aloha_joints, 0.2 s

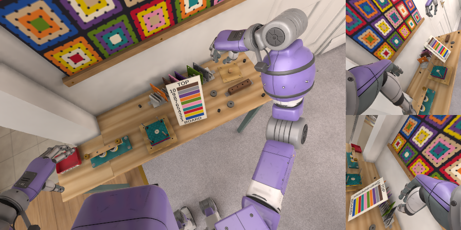R joints 96 56 -13 81 78 -101 -25, 537 -401 398, 17 0 -98, 81 57 14, 12, tips 15 34 124, 24 60 126, 6 60 125, -10 40 66. L joints 107 60 -34 123 -92 94 -159, 441 197 406, 17 0 -98, -81 58 -14, 96, tips 15 12 123, 21 -106 124, 4 -106 125, -13 -107 122. Torso joints 426. Base. Camera 231 -164 926, 37 -1 -93, -43 -89 -16
[1.866, 1.054, -0.596, 2.143, -1.602, 1.632, -2.767, 1.00, 0.015, 0.012, 0.123, 0.021, -0.106, 0.124, 0.004, -0.106, 0.125, -0.013, -0.107, 0.122, 1.680, 0.980, -0.233, 1.415, 1.355, -1.770, -0.436, 0.12, 0.015, 0.034, 0.124, 0.024, 0.060, 0.126, 0.006, 0.060, 0.125, -0.010, 0.040, 0.066, 0.426, 0.000, 0.000, 0.000]

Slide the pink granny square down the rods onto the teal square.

[1.869, 1.051, -0.598, 2.145, -1.604, 1.635, -2.764, 1.00, 0.015, 0.012, 0.123, 0.021, -0.106, 0.124, 0.004, -0.106, 0.125, -0.013, -0.107, 0.122, 1.679, 0.982, -0.231, 1.413, 1.356, -1.769, -0.439, 0.12, 0.015, 0.034, 0.124, 0.024, 0.060, 0.126, 0.006, 0.060, 0.125, -0.010, 0.040, 0.065, 0.426, -0.005, -0.013, 0.017]
